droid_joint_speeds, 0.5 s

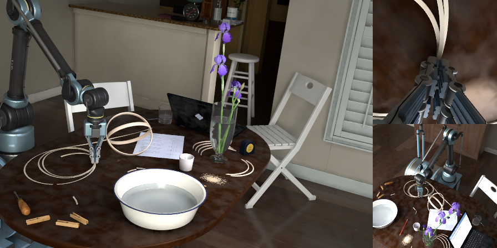R joints 99 11 129 1 90 40, 175 -531 780, 0 0 -100, 66 -75 0, 2. Camera -1164 -1561 1565, 85 40 -34, 45 -89 9

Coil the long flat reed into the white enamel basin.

[-0.15, -0.25, 0.02, -0.01, -0.01, -1.21, 0.99]
